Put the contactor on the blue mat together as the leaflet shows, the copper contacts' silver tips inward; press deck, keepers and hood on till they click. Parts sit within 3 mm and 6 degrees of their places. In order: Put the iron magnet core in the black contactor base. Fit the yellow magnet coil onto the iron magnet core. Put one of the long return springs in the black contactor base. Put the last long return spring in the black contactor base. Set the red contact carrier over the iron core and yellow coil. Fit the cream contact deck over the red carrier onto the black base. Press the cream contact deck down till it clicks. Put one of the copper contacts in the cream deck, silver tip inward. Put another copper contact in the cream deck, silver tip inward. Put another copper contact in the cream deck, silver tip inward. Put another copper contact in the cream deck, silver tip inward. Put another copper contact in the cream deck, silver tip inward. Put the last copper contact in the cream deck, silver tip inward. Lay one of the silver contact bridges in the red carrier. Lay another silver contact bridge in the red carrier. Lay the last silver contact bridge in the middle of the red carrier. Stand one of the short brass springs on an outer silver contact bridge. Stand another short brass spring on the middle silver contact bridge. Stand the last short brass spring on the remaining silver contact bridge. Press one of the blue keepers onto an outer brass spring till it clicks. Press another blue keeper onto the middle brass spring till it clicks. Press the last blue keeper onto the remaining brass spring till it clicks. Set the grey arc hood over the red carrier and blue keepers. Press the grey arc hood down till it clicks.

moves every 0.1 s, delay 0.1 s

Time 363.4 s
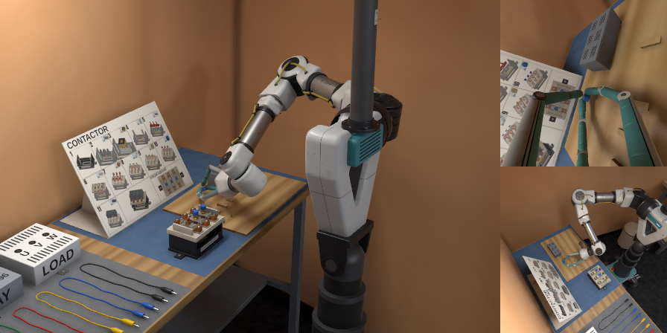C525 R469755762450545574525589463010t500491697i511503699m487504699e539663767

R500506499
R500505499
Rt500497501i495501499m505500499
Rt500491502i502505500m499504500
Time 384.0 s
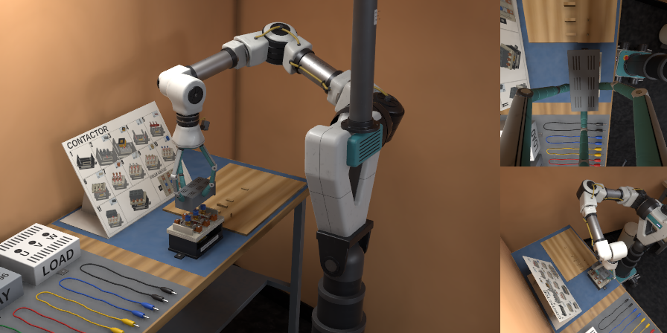C525 R463723686500600501550500413059t500465699i533519699m470518699e523634749

hold
hold
hold
R500499498
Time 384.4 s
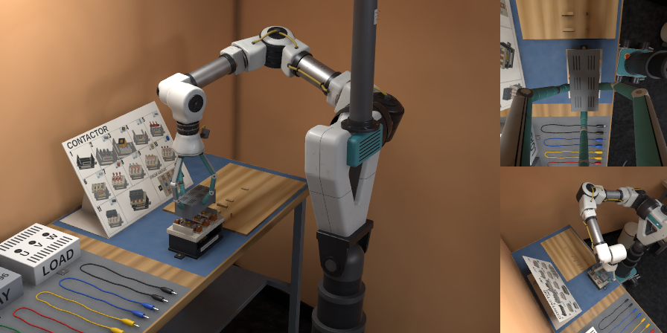C525 R463727685500600500549500413059t500465699i533519699m470518699e522636749

hold
R500500498
R500501498501501500500
R500505498
R500512498501501499500
R500515498
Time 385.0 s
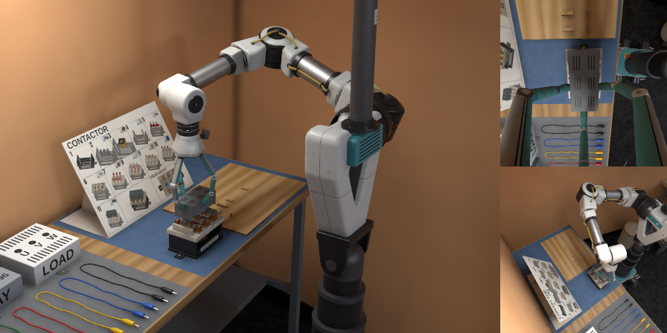C525 R463728685500600501549500413059t500465699i533519699m470518699e521637749

R500513499
R500509499
R500505498
R500505498
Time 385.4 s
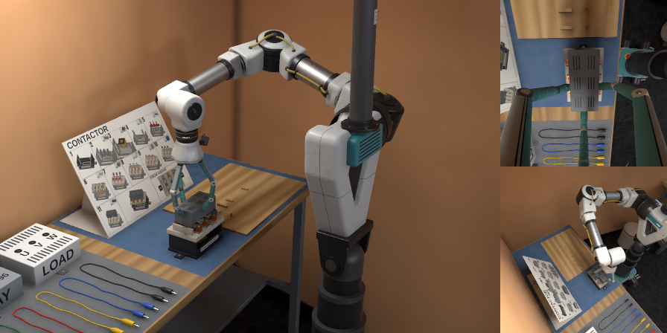C525 R463732685501600501548500412059t500465699i533519699m470518699e520639748

R500506498
R500508498
R501509498
R501508498
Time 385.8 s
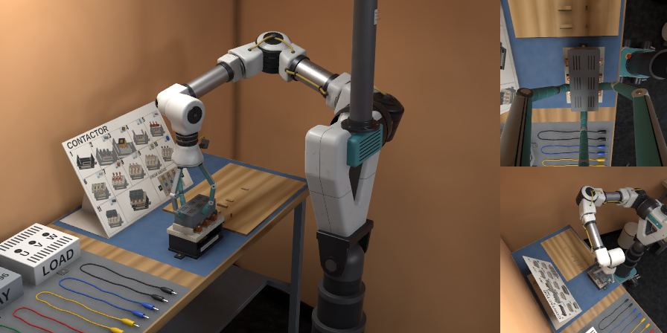C525 R463735685501600501548500412059t500465699i533519699m470518699e519641748

R500506499
R500503499
hold
hold
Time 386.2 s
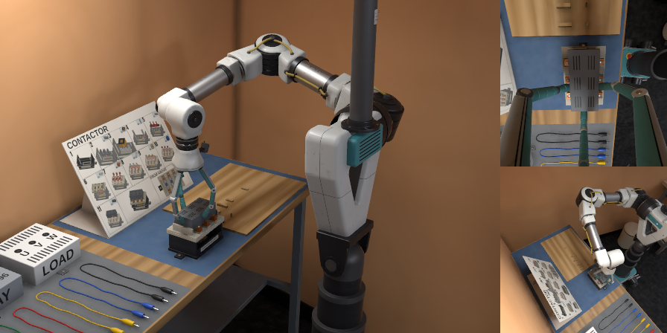C525 R463737685501600501548500412059t500465699i533519699m470518699e519642748

Rt501513498i482488496m515491497
Rt500504499i494496499m505497499
Rt500499500i501500500m499500500
Rt500499500i501501500m499501500
Rt500499500i501501500m499501500
Rt500498500i501501500m498501500
Rt500494500i504502500m495503500
Rt500492500i506503500m493504500
Ri504502500
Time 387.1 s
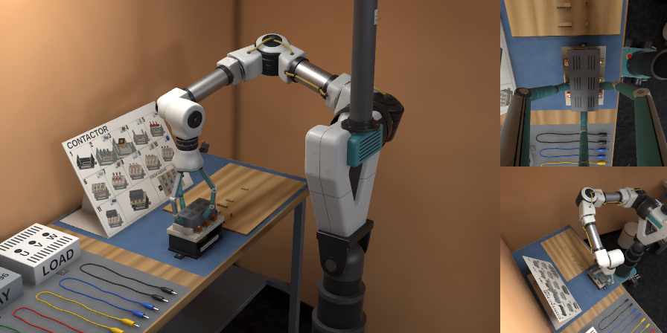C525 R463737685501600501548500412068t500460699i536521699m466520699e519642748

hold
R500498498
R500489499
R501481499
